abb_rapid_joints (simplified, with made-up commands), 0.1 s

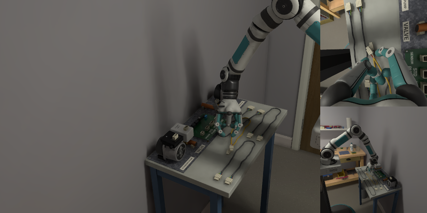R joints 5 46 106 36 49 30, 522 71 74, -18 46 -87, 39 -78 -49, 39, tips 0 28 100, 19 -6 147, 16 22 108, -16 22 108, -19 -6 146. Torso joints 805. Base. Camera -16 1241 1010, 52 -68 -52, -82 -56 -9
MoveAbsJ [5.1,45.9,105.5,36.0,48.9,29.7], v10, fine, tool0;
g_MoveTo 38.8;
Set_thumb [0.0,27.9,99.8];
Set_index [19.0,-6.1,146.7];
Set_middle [16.1,21.8,108.2];
Set_ring [-16.0,22.1,108.2];
Set_little [-19.2,-6.1,146.5];
Set_torso [805.5];
Set_base [0.0,0.0,0.0];

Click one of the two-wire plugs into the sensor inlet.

MoveAbsJ [4.3,46.6,106.6,36.3,47.4,29.8], v50, fine, tool0;
Set_thumb [0.0,27.9,99.9];
Set_index [18.9,-6.0,146.2];
Set_middle [16.1,21.8,108.8];
Set_ring [-16.0,21.9,108.9];
Set_little [-19.1,-6.0,146.0];
Set_base [-0.1,0.2,0.0];
